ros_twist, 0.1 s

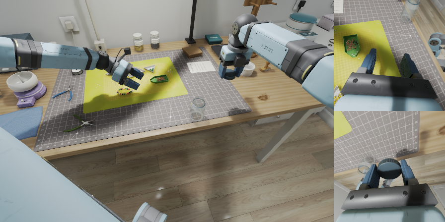R 731 126 178, 0 0 -100, 62 -78 0, 53. L 573 468 101, 34 -78 -52, -92 -38 -3, 61. Camera 133 42 575, 56 35 -75, 53 -85 0

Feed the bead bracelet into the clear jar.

right_twist: {linear: {x: 0.000, y: 0.000, z: 0.000}, angular: {x: 0.00, y: 0.00, z: 0.00}}
right_gripper: {position: 0.043}
left_twist: {linear: {x: 0.000, y: 0.227, z: -0.059}, angular: {x: 0.35, y: 0.17, z: -0.27}}
left_gripper: {position: 0.047}
